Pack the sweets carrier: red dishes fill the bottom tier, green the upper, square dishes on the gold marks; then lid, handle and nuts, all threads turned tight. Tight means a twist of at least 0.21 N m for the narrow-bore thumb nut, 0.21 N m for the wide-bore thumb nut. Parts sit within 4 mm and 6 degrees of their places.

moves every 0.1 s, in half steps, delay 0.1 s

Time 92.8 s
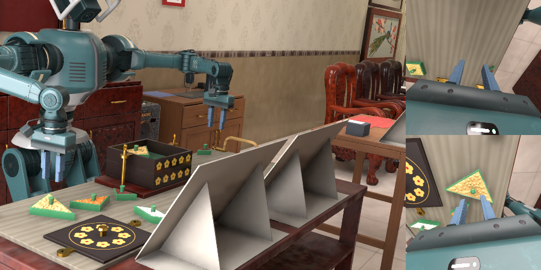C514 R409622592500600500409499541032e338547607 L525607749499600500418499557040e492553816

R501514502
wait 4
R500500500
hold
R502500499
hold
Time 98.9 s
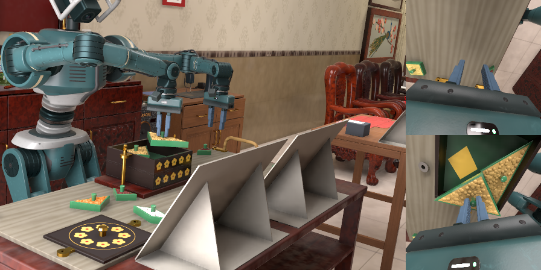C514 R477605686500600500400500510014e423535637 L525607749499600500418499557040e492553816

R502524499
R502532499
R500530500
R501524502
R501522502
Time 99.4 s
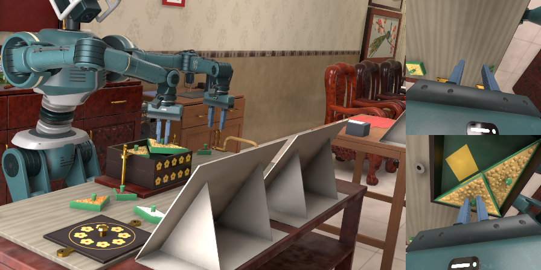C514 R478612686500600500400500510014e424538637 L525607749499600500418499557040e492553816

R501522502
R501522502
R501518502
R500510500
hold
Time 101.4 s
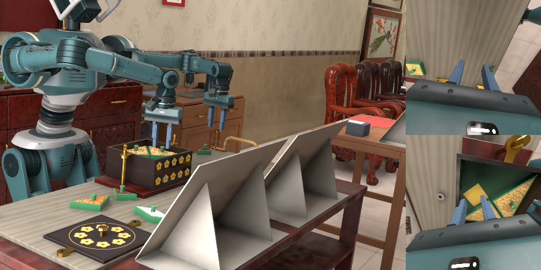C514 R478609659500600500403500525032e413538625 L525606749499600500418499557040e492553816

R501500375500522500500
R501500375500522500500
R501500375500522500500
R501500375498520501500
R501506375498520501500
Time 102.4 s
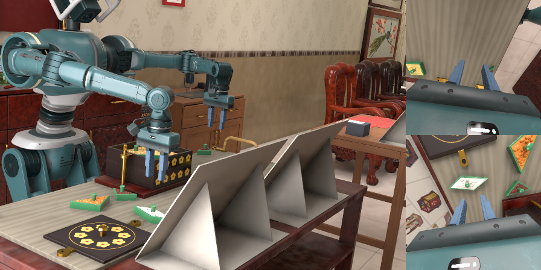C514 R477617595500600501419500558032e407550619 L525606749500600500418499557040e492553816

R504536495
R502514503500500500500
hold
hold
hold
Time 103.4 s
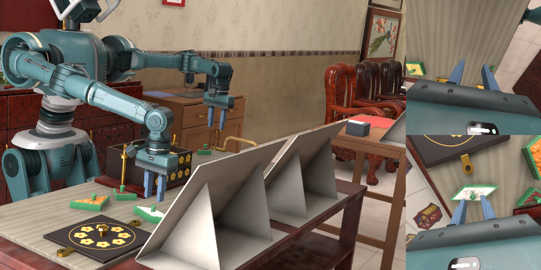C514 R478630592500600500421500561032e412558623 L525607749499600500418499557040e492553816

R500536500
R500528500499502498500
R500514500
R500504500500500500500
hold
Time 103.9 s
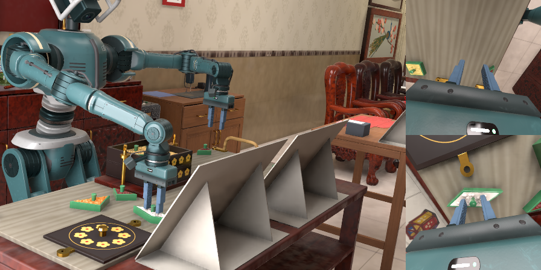C514 R478636591500600500421500561032e413562624 L525606749499600500418499557040e492553816

R501500502500500500468
hold
hold
hold
hold
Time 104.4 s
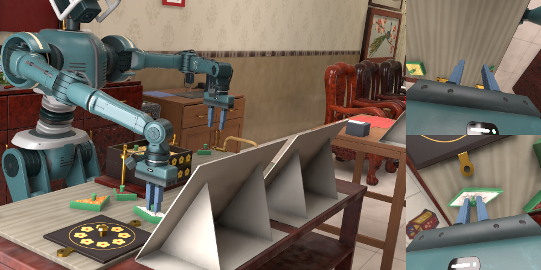C514 R478636592500600500421500561015e413562624 L525607749499600500418499557040e492553816

hold
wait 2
R500482500
R500458500
R499422498
R498396501
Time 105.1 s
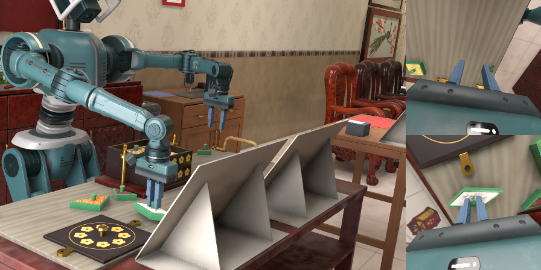C514 R478630592500600500421500561014e411556622 L525607749499600500418499557040e492553816

R498376501
R496374508501498502500e487428495
R488394532501496502500
R479422564500492500500
R468460591500488500500
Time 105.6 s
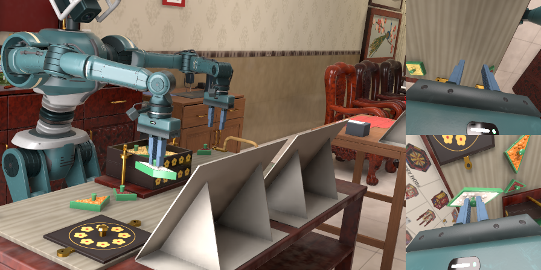C514 R477602595500600500420500560014e406541619 L525607749499600500418499557040e492553816

R461484612500486500500
R459498623501486502500
R460502625501486502500
R460502625501484502500
R460502625501484502500e495480503
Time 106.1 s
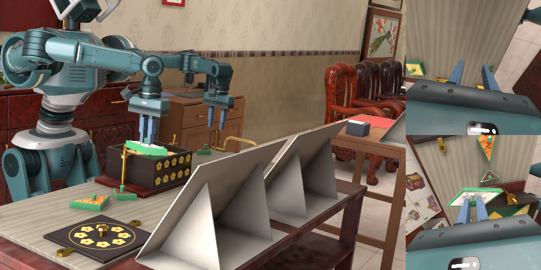C514 R467596627500600499413500549014e393533613 L525607749499600500418499557040e492553816

R460500625500486500500e507478510
R459504623500486500500e516484513
R464518610503486500500e526494516
R470536594503488500500
R482544559
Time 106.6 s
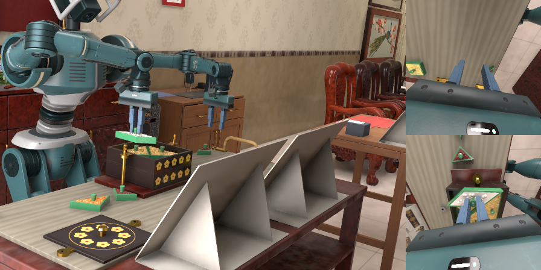C514 R457598656500600499407501538014e396529616 L525607749499600500418499557040e492553816

R492540527
R499524506500498500500
R500508500500498500500
hold
hold
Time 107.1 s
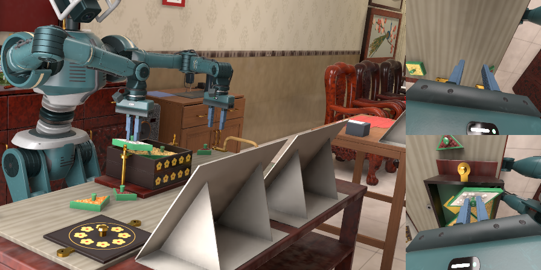C514 R455605664500600500406500535014e399532617 L525607749499600500418499557040e492553816

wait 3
R500508500
R502516499
R502524499
R502530499
R500530500
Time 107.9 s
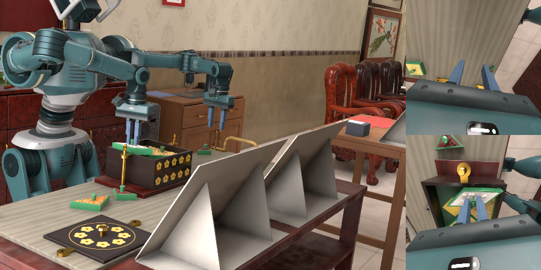C514 R455609664500600500406500535014e400533617 L525607749499600500418499557040e492553816

R499524498
R497522500
R497524500
R497522500
R497518500
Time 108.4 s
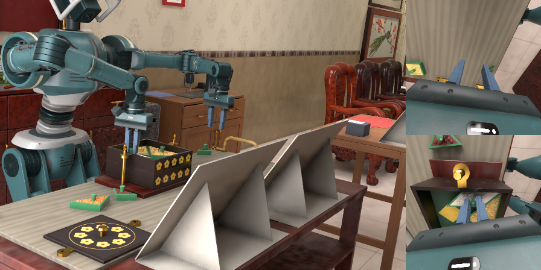C514 R455617663500600500406500534014e401538616 L525607749499600500418499557040e492553816

R497510500
hold
hold
R500502500500500500512
hold
hold
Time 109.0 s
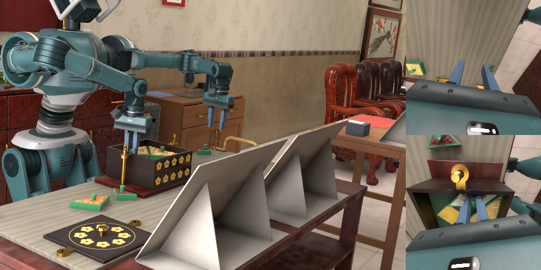C514 R454618663500600500406500534015e401538616 L525607749499600500418499557040e492553816

hold
R500490500
R500474500
R496448491
R491422472e464458491
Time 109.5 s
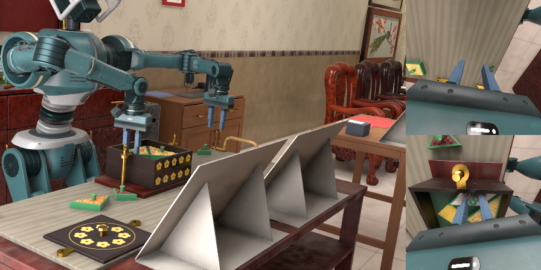C514 R454615663500600500406500534026e400536616 L525607749499600500418499557040e492553816

R483422444500502500506
R472446410
R464474386501502502500
R463492380501504502500
R460500377e415514476
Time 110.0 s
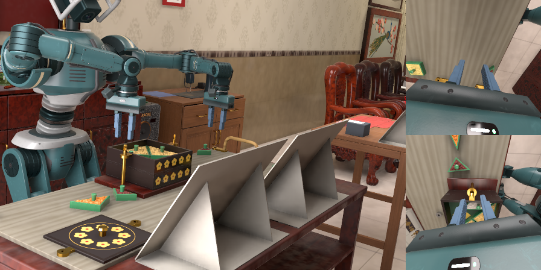C514 R448600642500600501407500536032e379533608 L525607749499600500418499557040e492553816

R460504377498502501500e423512483
R464520381497504500500e435520487
R467546389e452530490
R474574411500502500500e470536492
R484596443500502500500e491536494
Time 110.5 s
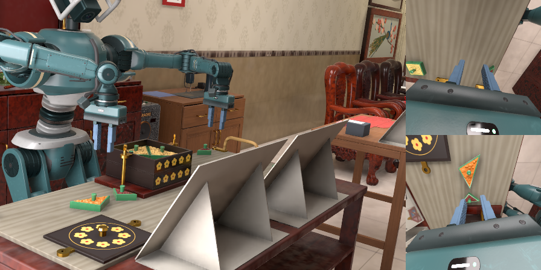C514 R438605613500600500408500539032e365537605 L525606749499600500418499557040e492553816

R491594470
R498568490
R502540499
R501516502
hold
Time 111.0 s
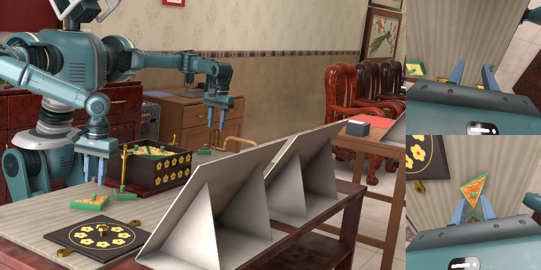C514 R436625605500600500408500539032e365545604 L525607749499600500418499557040e492553816

hold
hold
hold
R500512500
R500524500
R498536501
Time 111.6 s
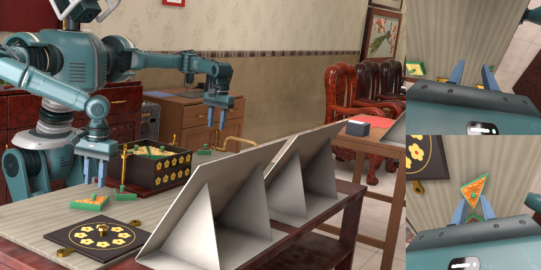C514 R436628605500600500408500539032e365546604 L525607749499600500418499557040e492553816

R500538500
R500536500
R500526500
R501516502
hold
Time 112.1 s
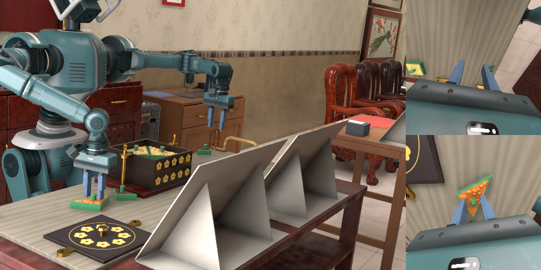C514 R435635605500600500408500539032e367549604 L525607749499600500418499557040e492553816

R500500500
R500498500500500500468
hold
R500500500
hold
hold
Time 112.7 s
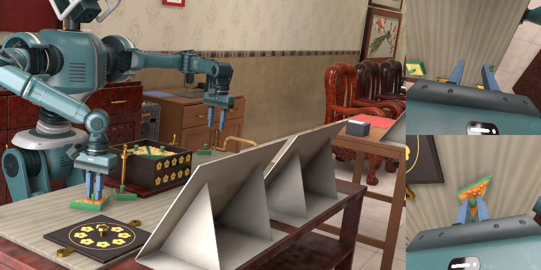C514 R436635605500600500408500539015e367549604 L525607749499600500418499557040e492553816

hold
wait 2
R500484500
R500462500
R500426500
R500396500
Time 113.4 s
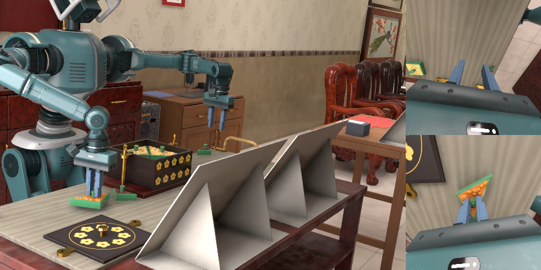C514 R435632605500600500408500539014e366548604 L525607749499600500418499557040e492553816

R503382505e483454504
R509380513501504502500e495452506
R524390534501510502500e516452509
R543406558500516500500
R558438579498520501500
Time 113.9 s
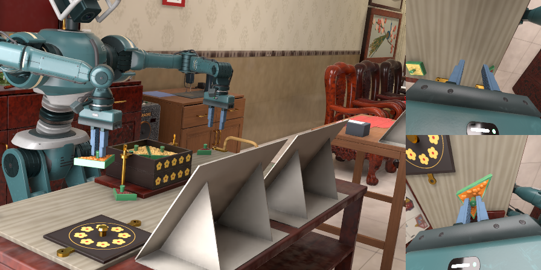C514 R439600610500600500410500544014e366534606 L525606749499600500418499557040e492553816

R570466593500524500500
R575488597500526500500
R575498601500528500500
R575504601500528500500e596482540
R573512598502528499500e592488545
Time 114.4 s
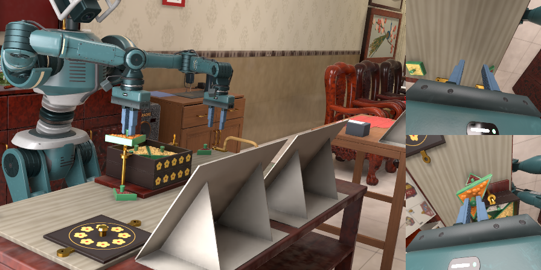C514 R457593633500600499421500562014e386530611 L525607749499600500418499557040e492553816

R566532588502526499500e585502545
R555550572502520499500
R534552542500512500500
R513540515
R501522502
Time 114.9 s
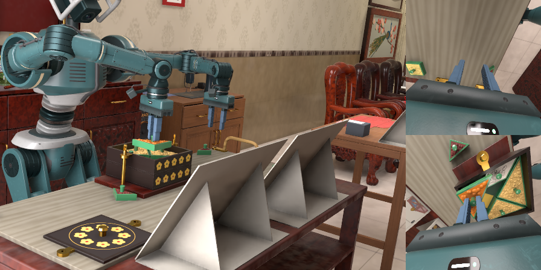C514 R472602653499600500435500576014e406531622 L525607749499600500418499557040e492553816

hold
R499500498
hold
hold
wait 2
R500506500
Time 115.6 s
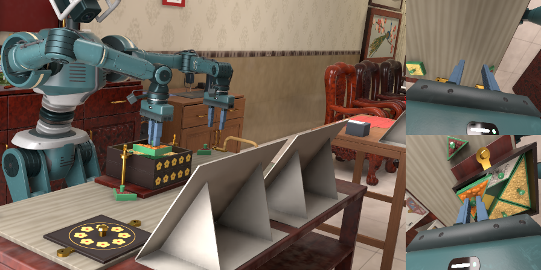C514 R472605653500600500435500576014e407532622 L525607749499600500418499557040e492553816

R502516499502502499500
R502526496
R501530494
R500528497
R499524498
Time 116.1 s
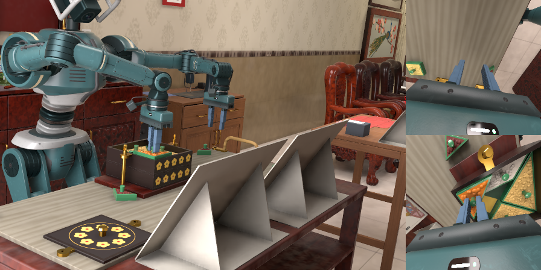C514 R473611653500600501436500577014e407535621 L525607749499600500418499557040e492553816

R500522497
R500524497
R500524500
R500518500
R500508500
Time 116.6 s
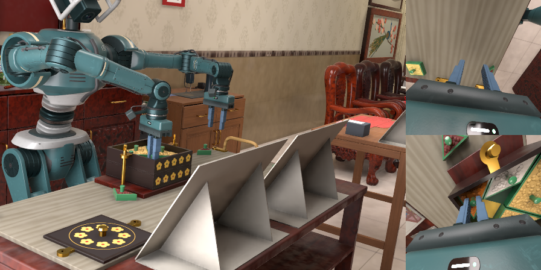C514 R472617652500600500436500577014e408539621 L525607749499600500418499557040e492553816

R500502500
hold
hold
R500502500500500500512
hold
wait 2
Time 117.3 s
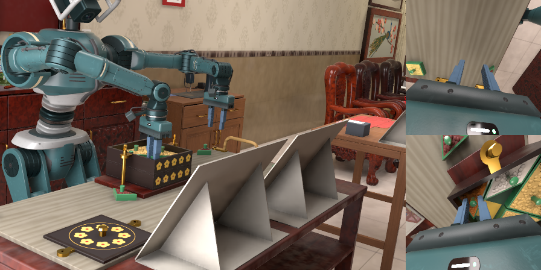C514 R472618652500600500436500577025e408539621 L525607749499600500418499557040e492553816

R500492500
R500480500
R494466492500496500500
R484456480498492501500
R467462460500482500506
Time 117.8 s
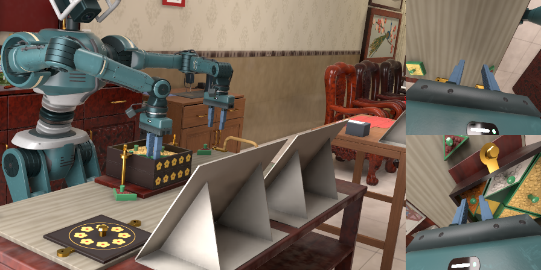C514 R472614652500600500435500576026e407537621 L525607749499600500418499557040e492553816

R448480436500472500500
R437502420500466500500e424498458
R435520416500464500500
R444540430500468500500
R461564451501478502500
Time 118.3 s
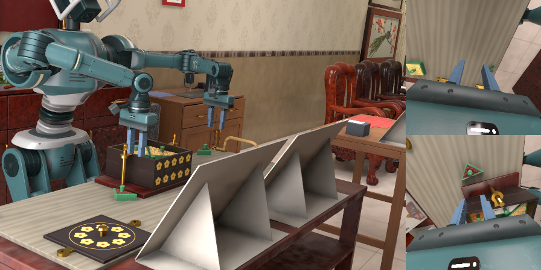C514 R459611635501600500418501557032e390536611 L525606749499600500418499557040e492553816

R478570472498488501500
R491554487
R498530497500500500500
R500512500
hold
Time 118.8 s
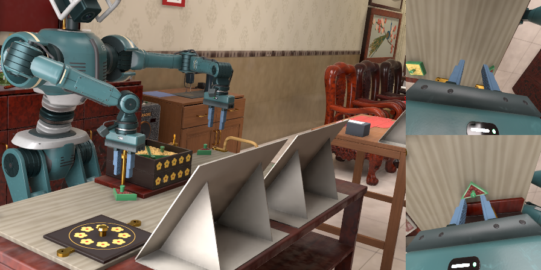C514 R452625627500600500412500548032e385543608 L525607749499600500418499557040e492553816

hold
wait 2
R501510502
R501522502
R500536500
R499542498
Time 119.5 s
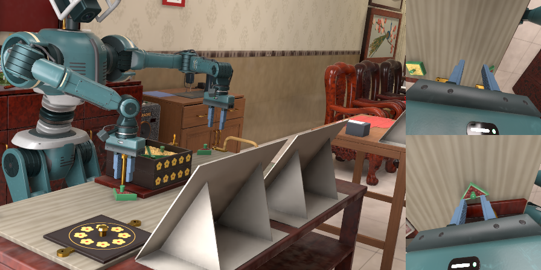C514 R453628628500600500412500548032e386544608 L525607749499600500418499557040e492553816

R500538500
R500528500
R500514500
hold
hold
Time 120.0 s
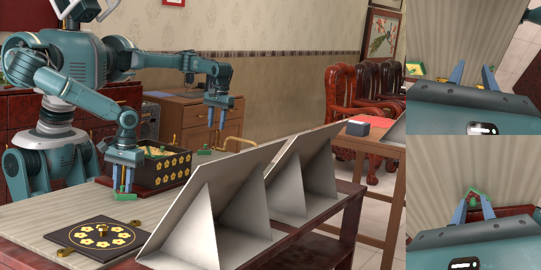C514 R453636628500600500412500548032e388549608 L525607749499600500418499557040e492553816

R500500500500500500468
hold
hold
hold
hold
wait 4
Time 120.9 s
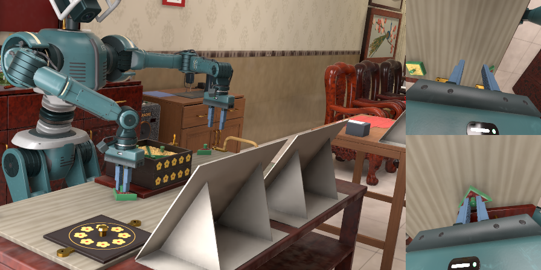C514 R453636628500600500412500548014e388549608 L525607749499600500418499557040e492553816

hold
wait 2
R500482500e501484502
R500460500
R500426500
R498400501500502500500
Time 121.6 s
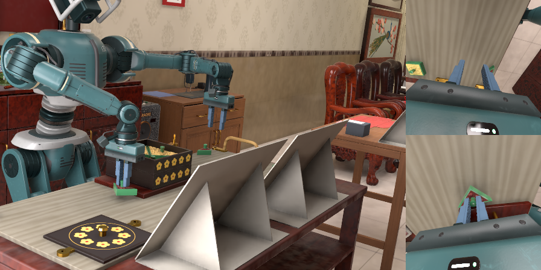C514 R453630628500600500412500548014e387546608 L525607749499600500418499557040e492553816

R503382505500506500500
R509382513500514500500
R526392533501534502500e521444520
R544408552500556503500
R563438573498578501500
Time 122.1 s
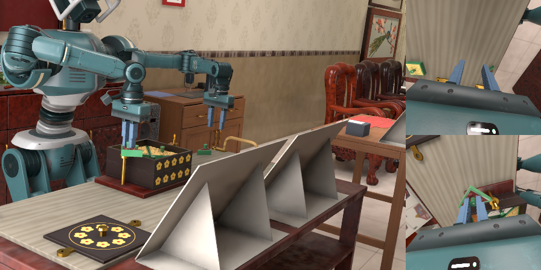C514 R457600633500600500423500564014e385533610 L525606749499600500418499557040e492553816

R573468588500594500500
R578488594500602500500
R580496593500604500500e589480572
R580506593500602500500
R577514590499598498500
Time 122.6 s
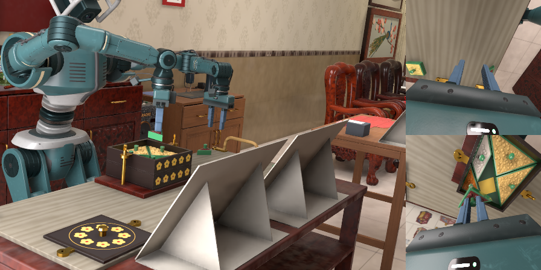C514 R477594656499600500501500600014e407524625 L525607749499600500418499557040e492553816

R565534579499586498500
R548548559500566497500
R528550534502540499500
R512540511500516500500
R503524500
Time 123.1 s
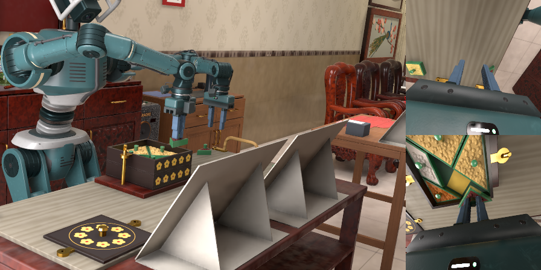C514 R490603672500600500557500582014e424528642 L525607749499600500418499557040e492553816

hold
hold
hold
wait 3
R502506499500502500500
R502514496
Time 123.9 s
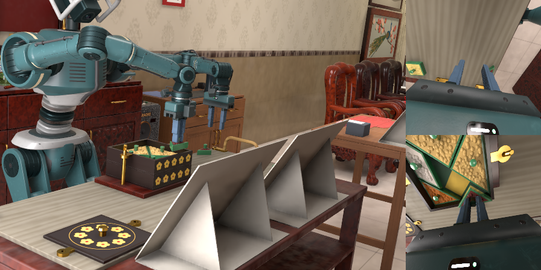C514 R490605672500600500558500582014e425530642 L525607749499600500418499557040e492553816

R502526496
R502532499
R500530500
R500522500
R500522500
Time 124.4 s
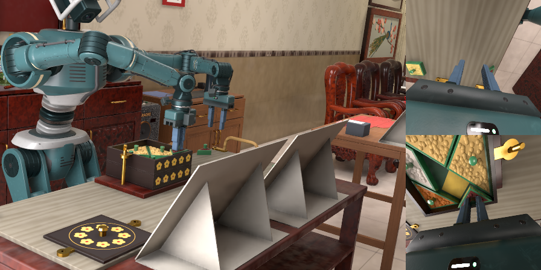C514 R491613671500600500558500581014e426534642 L525607749499600500418499557040e492553816

R503524500
R503524500
R503518500
R503510500
hold
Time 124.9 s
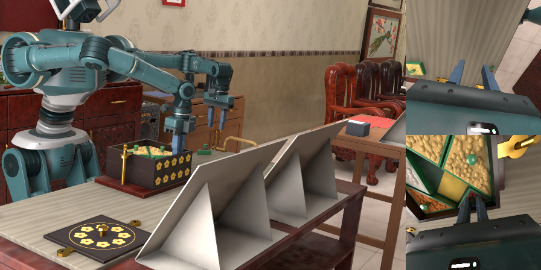C514 R491618671500600500558501581014e427537643 L525606749499600500418499557040e492553816

hold
hold
R500502500502500499512
hold
R500500500500500500500
hold
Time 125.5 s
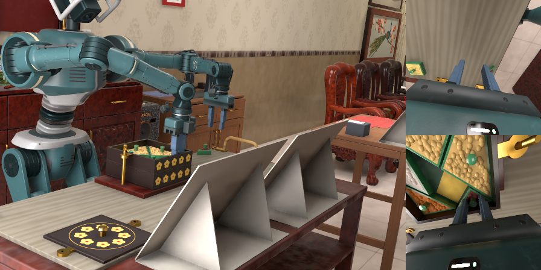C514 R491618671500600500558500581026e427537643 L525607749499600500418499557040e492553816

R500490500 L508500501500504497492
R500474500 L524500500504510495500
R492456491 L552500498508520494500
R475444474 L585500497512532489500
R453452450500500500514 L613500494515544483500
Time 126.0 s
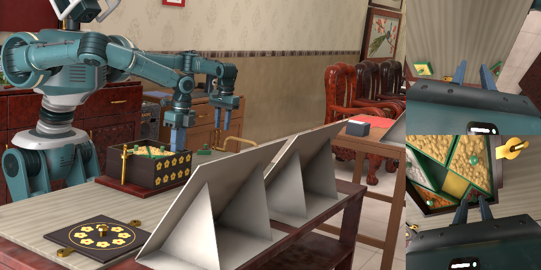C514 R489610669500600500558500581026e423532640 L536607749505600505427500569032e496553810

R430476427e434462434 L626498492515550480500e527492437
R417494412e420468427 L635498491516552477500e524490437
R410500406 L641496489513554474500e521494436
R409500408 L640504491511554473500
R409500408 L638514489508552473500
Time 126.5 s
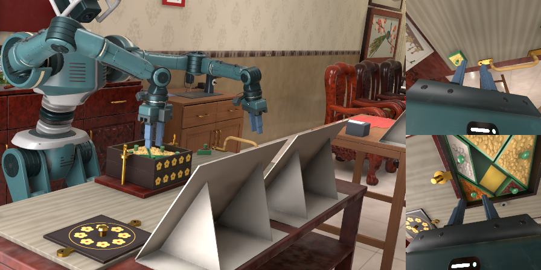C514 R470607650501600500558499581040e407525625 L568606747525596511462499593032e501552796

R410502406 L621538489504546475500
R412502408 L591566490501536480500
R409500407 L560576495500524486500
R412498408e389528463 L528560495
R410500406e388544468 L510538498499502496500
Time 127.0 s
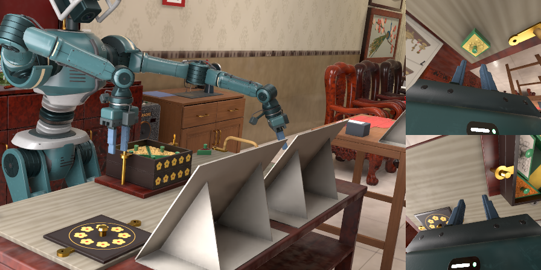C514 R443606622500600500558500581040e373528608 L592621745542591503494499600032e503561779

R412502408e390550479
R413502410498500501500e399538492 L500504500
R418498413e408530501
R431498429
R450500449
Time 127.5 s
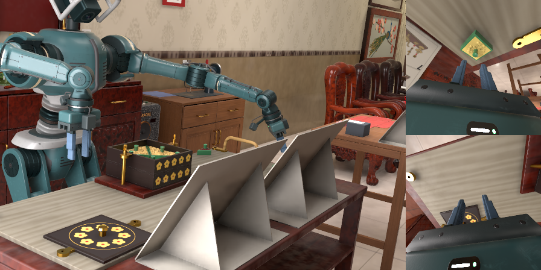C514 R422606601500600500558500581040e350537606 L592623745543590503494500600032e503562778

R472502471
Re493512500
hold
R500500500
hold
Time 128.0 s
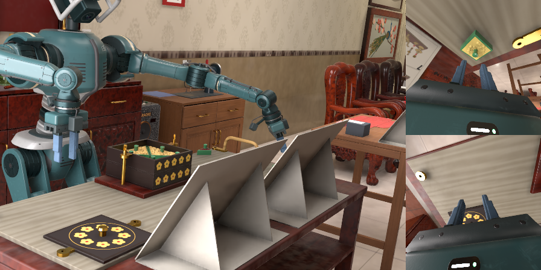C514 R417607596500600500558500581040e344541606 L592623745543590503494500600032e503562778

hold
hold
L501500502
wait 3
L500510500
L501522502500498500500
